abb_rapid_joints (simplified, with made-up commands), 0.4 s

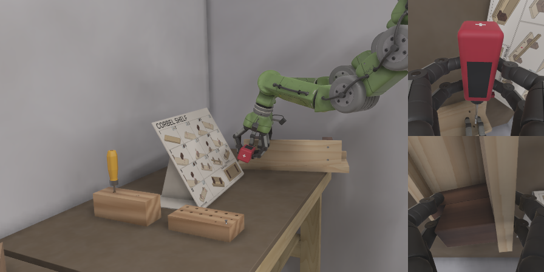R joints 11 28 15 50 152 99 47, 641 -302 92, 17 0 -98, -3 100 0, 88, tips 18 -52 147, 18 53 147, -18 53 147, -18 -52 146. L joints -27 10 30 61 144 97 8, 587 -35 125, 35 -6 -94, 92 19 33, 34, tips 19 28 142, 18 -22 141, -18 -22 139, -18 28 144. Torso joints 829. Base. Camera 102 1188 420, 47 -87 -17, -88 -47 -4
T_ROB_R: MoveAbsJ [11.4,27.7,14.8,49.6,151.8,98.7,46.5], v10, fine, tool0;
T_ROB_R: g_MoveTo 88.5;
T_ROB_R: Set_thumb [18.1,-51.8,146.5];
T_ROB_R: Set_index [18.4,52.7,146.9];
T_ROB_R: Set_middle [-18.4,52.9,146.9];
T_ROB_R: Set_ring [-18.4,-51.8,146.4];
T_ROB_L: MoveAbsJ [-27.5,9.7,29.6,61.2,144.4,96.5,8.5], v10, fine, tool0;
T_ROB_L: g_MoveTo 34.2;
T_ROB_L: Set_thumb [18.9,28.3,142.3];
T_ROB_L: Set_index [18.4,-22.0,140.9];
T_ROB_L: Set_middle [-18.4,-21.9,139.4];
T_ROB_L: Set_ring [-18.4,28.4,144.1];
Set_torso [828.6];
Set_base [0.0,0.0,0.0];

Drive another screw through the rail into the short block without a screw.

T_ROB_R: MoveAbsJ [11.4,27.6,14.8,49.7,151.8,98.7,46.6], v10, fine, tool0;
T_ROB_R: Set_thumb [18.1,-51.5,146.5];
T_ROB_R: Set_index [18.4,52.3,147.0];
T_ROB_R: Set_middle [-18.4,50.7,147.3];
T_ROB_R: Set_ring [-18.4,-49.3,146.4];
T_ROB_L: MoveAbsJ [-28.6,11.8,25.3,59.6,149.7,87.9,14.0], v80, fine, tool0;
T_ROB_L: g_MoveTo 18.9;
T_ROB_L: Set_thumb [18.6,-24.7,109.3];
T_ROB_L: Set_index [16.4,37.0,88.9];
T_ROB_L: Set_middle [-20.4,35.1,89.5];
T_ROB_L: Set_ring [-20.4,-37.6,86.1];
